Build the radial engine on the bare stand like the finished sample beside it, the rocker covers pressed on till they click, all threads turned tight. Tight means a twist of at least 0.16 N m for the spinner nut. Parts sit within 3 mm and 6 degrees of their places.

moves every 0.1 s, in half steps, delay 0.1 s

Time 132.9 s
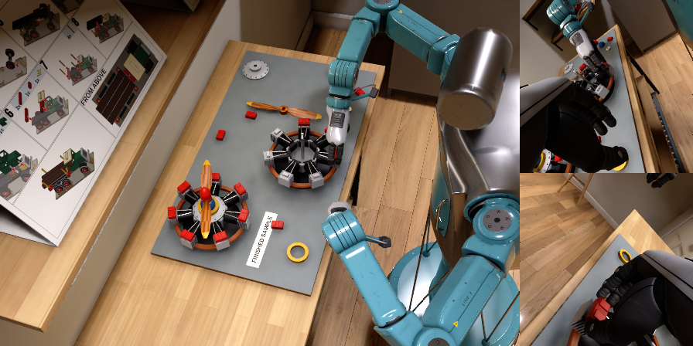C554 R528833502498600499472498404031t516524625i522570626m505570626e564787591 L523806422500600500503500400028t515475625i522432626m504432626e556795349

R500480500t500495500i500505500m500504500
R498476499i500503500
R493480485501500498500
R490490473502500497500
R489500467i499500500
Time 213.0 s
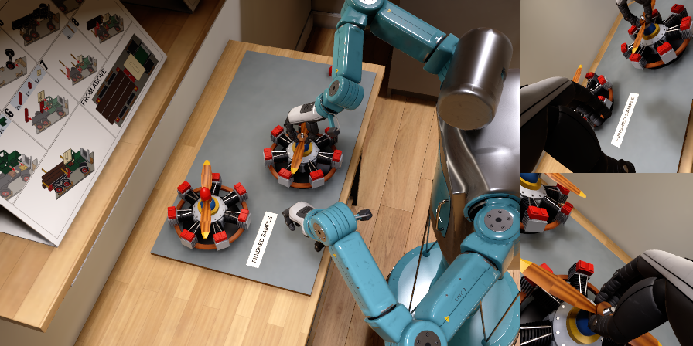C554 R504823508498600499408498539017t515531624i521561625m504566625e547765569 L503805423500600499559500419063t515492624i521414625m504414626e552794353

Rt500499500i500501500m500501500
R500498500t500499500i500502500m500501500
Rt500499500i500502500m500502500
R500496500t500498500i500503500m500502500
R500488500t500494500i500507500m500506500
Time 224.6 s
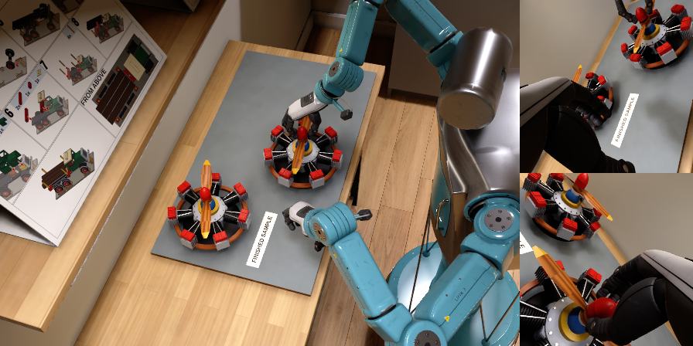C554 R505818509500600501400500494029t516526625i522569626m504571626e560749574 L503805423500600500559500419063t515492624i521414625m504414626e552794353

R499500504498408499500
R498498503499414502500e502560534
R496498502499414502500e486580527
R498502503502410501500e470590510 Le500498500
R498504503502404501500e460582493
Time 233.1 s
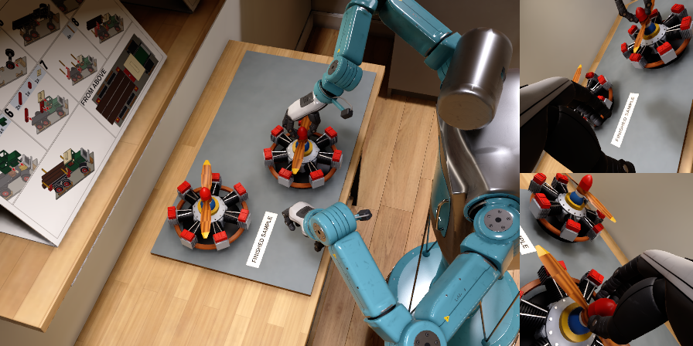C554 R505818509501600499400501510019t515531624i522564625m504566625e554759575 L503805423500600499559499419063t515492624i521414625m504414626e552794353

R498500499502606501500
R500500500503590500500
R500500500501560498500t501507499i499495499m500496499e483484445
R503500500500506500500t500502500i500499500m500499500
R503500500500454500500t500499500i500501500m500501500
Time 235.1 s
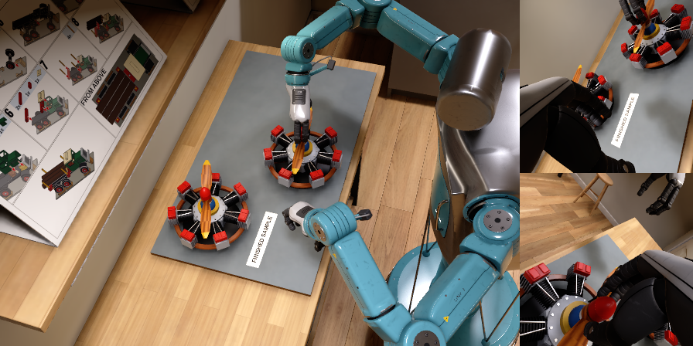C554 R505818510500600501498501400034t515522624i522572626m504572626e554778582 L503805423500600499559500419063t515492624i521414625m504414626e552794353

R497502500500390500500e438500412
R498500499502394501500t500503500i500496500m500496500
R500500497502408501500t500505500i500494500m500494500e457488416
R500502497502430501500
R498500499502462501500t500504500i500494500m500494500
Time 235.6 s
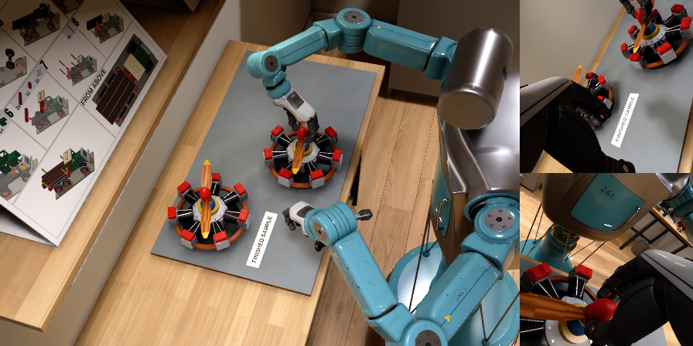C554 R505818510500600499580499440029t515524624i522568626m504568626e539779561 L503805423500600499559499419063t515492624i521414625m504414626e552794353

Rt500503500i500494500m500494500
R500500503t500503500i500499499m500494499
R499500502502500501500t500502500i499497499m500499499
Rt501507498i499494498m500498498
R499500502502516501500t501512497i499490498m501496498
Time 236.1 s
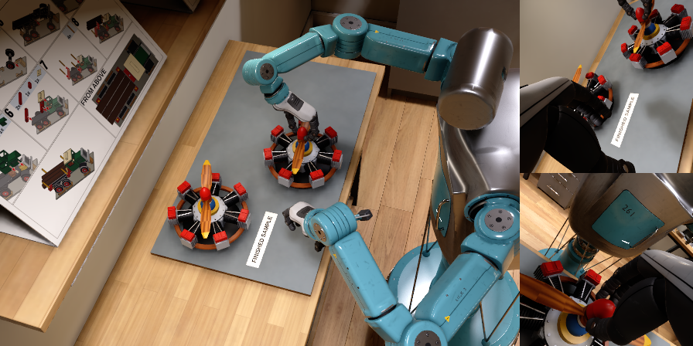C554 R505818510500600500589500455022t515528625i521565626m504564626e537779557 L503805423500600499559500419063t515492624i521414625m504414626e552794353

R499500504500544500500t501511497
R499500504500572500500t501511497i500490497e530500564
R499502504500594500500m500495498
R500500503500588500500m500494498
R500500503498564499500t503510497e538492553
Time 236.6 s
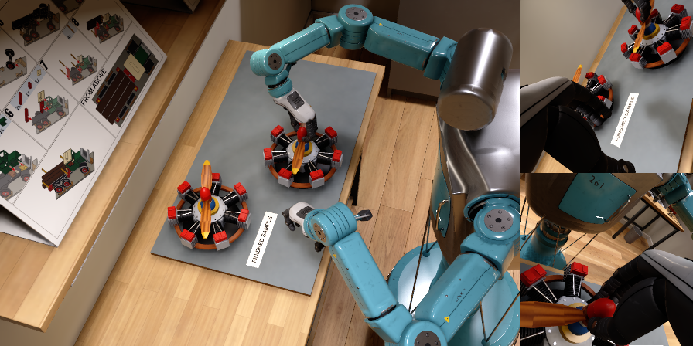C554 R505818510500600500560501420020t514529624i522564626m504564626e543779568 L503805423500600500559500419063t515492624i521414625m504414626e552794353

R500500503498546499500
R500500503500540500500
R500500503500538500500
R500500503500538500500
R502500504500556500500
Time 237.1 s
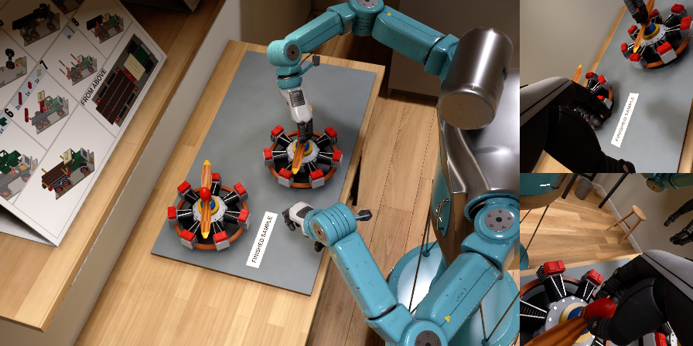C554 R505818510500600500516500401020t515529624i522564625m504564626e552778579 L503805423500600500559500419063t515492624i521414625m504414626e552794353

R503500502502584501500
R503500502500600500500e553470543
R503500502500598500500
R503500500500594500500
R503500500500594500500
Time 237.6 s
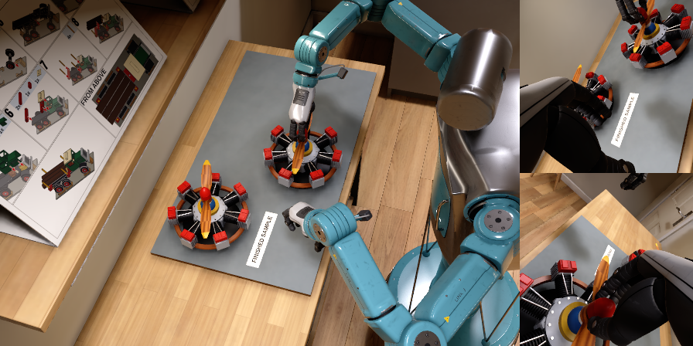C554 R505818510500600501451501413020t515529624i522565626m504564626e560773587 L503806423500600500559500419063t515492624i521414625m504414626e552794353

R504500498499594502500
R504502498499598502500e484460474
R502500497500602500500
R502500497500606500500
R501500496500610500500e444462417
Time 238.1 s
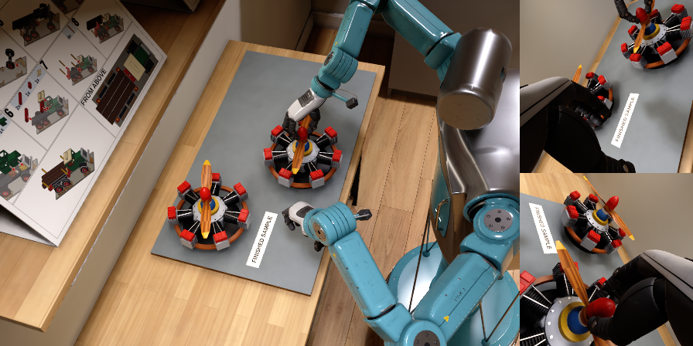C554 R505818509501600500401501490020t515529624i522565626m504564626e555762578 L503805423500600499559499419063t515492624i521414625m504414626e552794353

R500500497500612500500
R500500497500610500500t503510498e450470402
R500500497502598501500
R498500499502580501500i499492498m500495498e476476425
R500500497500532500500t501505499i499496499m500498499
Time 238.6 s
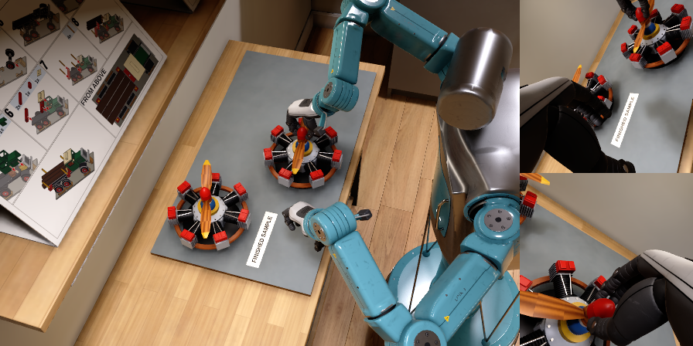C554 R504818509500600500432500574020t515529624i522564625m504563626e545755556 L503805423500600499559499419063t515492624i521414625m504414626e552794353

R502500497500478500500t500500499i500501500m500501500e513484509
R504500498500432500500t500499500i500501500m500501500
R504500498500404500500t500498500i501501500m500502500
R504500498500392500500t500497500i500501500m500502500e546524593
R504502501500390500500t500496500i500503500m500504500
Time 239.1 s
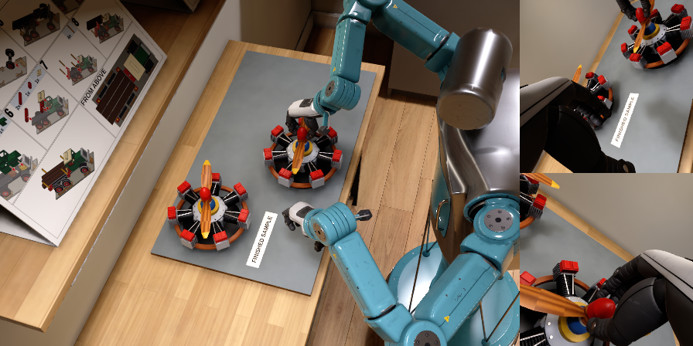C554 R505818509500600500413500549024t515527624i522567626m504566626e549754565 L503805423500600499559500419063t515492624i521414625m504414626e552794353

R503500502500392500500t500496500i500505499m501507499e553540586
R502500504500394500500i499504499
R502500504500400500500m500503500
R499500504498406499500t500499500i499501500
R498500503498410499500m500499500e510530517
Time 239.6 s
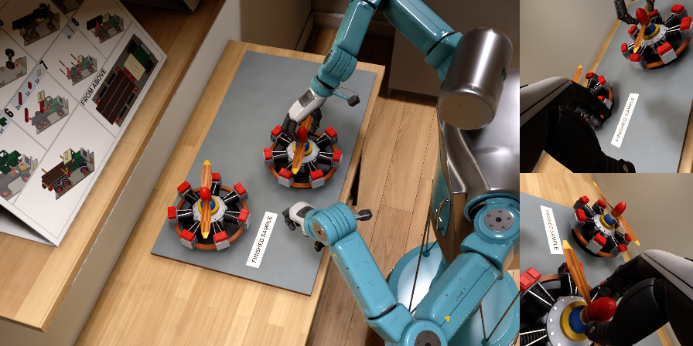C554 R506818509500600501414501449034t515523624i521571625m504573625e562766586 L503805423500600499559500419063t515492624i521414625m504414626e552794353

R498498503500412500500m500499500e492540507 Le499504502
R498500503500412500500t500499501e475560497
R499500504500406500500
R498504503500396500500
R497500500499390502500
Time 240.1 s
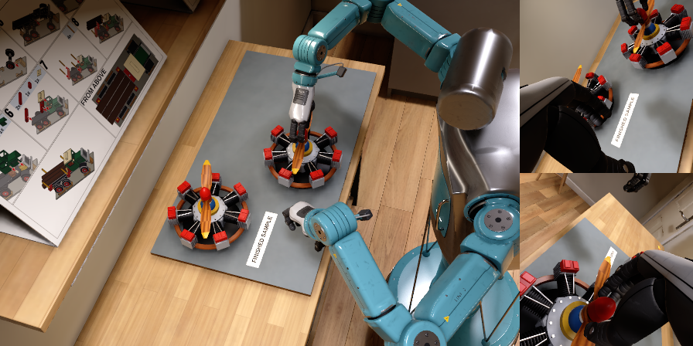C554 R505818510500600501479501402035t515522625i521572625m504572625e555778583 L503805423500600499559499419063t515492624i521414625m504414626e552794353

R498500499500388500500
R497500500502390501500e437506420
R497502498502390501500t500502500i500501501m500499500e440488409
R498500499502400501500t500506500i500496501m500495500 Le501494498
R498500499502418501500t500506500m500495500
